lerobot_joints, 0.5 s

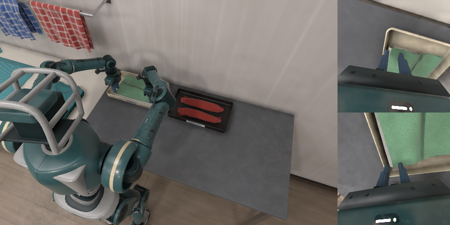R joints 93 6 -123 52 -62 71 -51, 565 -83 60, -10 -1 -99, 99 0 -10, 25. L joints 92 19 -117 59 109 -72 126, 568 162 62, -9 0 -100, 100 1 -9, 25. Torso joints 449. Base. Camera -154 -472 1122, 52 21 -83, 33 -94 -3
{"right_j1.pos": 92.8, "right_j2.pos": 6.0, "right_j3.pos": -123.3, "right_j4.pos": 51.6, "right_j5.pos": -62.2, "right_j6.pos": 71.4, "right_j7.pos": -51.3, "right_grip.pos": 23, "left_j1.pos": 91.8, "left_j2.pos": 19.1, "left_j3.pos": -117.2, "left_j4.pos": 59.0, "left_j5.pos": 109.1, "left_j6.pos": -72.4, "left_j7.pos": 125.7, "left_grip.pos": 23, "t1.pos": 449.3, "forward.pos": 0.0, "left.pos": 0.0, "turn_left.pos": 0.0}

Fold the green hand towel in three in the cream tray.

{"right_j1.pos": 91.3, "right_j2.pos": 5.1, "right_j3.pos": -122.9, "right_j4.pos": 48.5, "right_j5.pos": -61.5, "right_j6.pos": 73.1, "right_j7.pos": -53.2, "right_grip.pos": 23, "left_j1.pos": 90.2, "left_j2.pos": 18.0, "left_j3.pos": -116.6, "left_j4.pos": 55.6, "left_j5.pos": 110.7, "left_j6.pos": -74.3, "left_j7.pos": 123.4, "left_grip.pos": 23, "t1.pos": 449.2, "forward.pos": 0.0, "left.pos": 0.1, "turn_left.pos": 0.0}
